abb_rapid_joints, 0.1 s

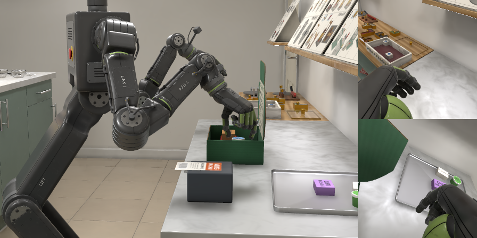R joints -8 45 11 138 24 -100 60, 362 -368 121, 7 8 -99, 78 -63 0, 34, tips 15 13 124, 15 80 125, 7 44 74, -10 40 66, -21 39 59. L joints 30 14 15 113 22 -93 46, 558 302 230, 41 -53 -74, -79 -61 0, 62, tips 15 -9 125, 21 -85 126, 4 -86 125, -12 -86 122, -27 -88 109. Torso joints 434. Base. Camera -244 -1741 415, 29 94 -17, 96 -30 0
T_ROB_R: MoveAbsJ [-7.9,44.7,11.0,138.3,23.5,-99.6,59.7], vmax, fine, tool0;
T_ROB_R: g_MoveTo 33.5;
T_ROB_R: Set_thumb [15.2,13.4,124.0];
T_ROB_R: Set_index [15.1,80.1,125.4];
T_ROB_R: Set_middle [6.6,43.7,74.1];
T_ROB_R: Set_ring [-9.7,40.4,65.8];
T_ROB_R: Set_little [-21.0,39.4,59.5];
T_ROB_L: MoveAbsJ [30.0,14.0,15.5,112.5,21.9,-92.7,46.0], vmax, fine, tool0;
T_ROB_L: g_MoveTo 61.7;
T_ROB_L: Set_thumb [15.3,-8.7,124.8];
T_ROB_L: Set_index [21.0,-85.3,125.5];
T_ROB_L: Set_middle [4.1,-85.6,125.4];
T_ROB_L: Set_ring [-12.4,-85.8,121.7];
T_ROB_L: Set_little [-27.1,-88.0,109.1];
Set_torso [434.3];
Set_base [0.0,0.0,0.0];

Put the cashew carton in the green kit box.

T_ROB_R: MoveAbsJ [-11.8,49.5,17.6,131.1,27.1,-94.9,52.2], vmax, fine, tool0;
T_ROB_R: g_MoveTo 33.4;
T_ROB_R: Set_thumb [15.4,13.4,124.1];
T_ROB_R: Set_index [14.9,80.7,125.3];
T_ROB_R: Set_middle [6.6,43.7,73.8];
T_ROB_R: Set_ring [-9.8,40.4,65.5];
T_ROB_R: Set_little [-20.8,39.5,59.6];
T_ROB_L: MoveAbsJ [30.1,14.0,15.4,112.4,21.8,-92.6,46.0], vmax, fine, tool0;
T_ROB_L: Set_thumb [15.1,-8.6,124.9];
T_ROB_L: Set_index [21.0,-85.2,124.7];
T_ROB_L: Set_middle [4.0,-84.9,125.4];
T_ROB_L: Set_ring [-12.5,-86.0,121.7];
T_ROB_L: Set_little [-27.0,-87.9,109.1];
Set_base [0.1,0.0,0.0];
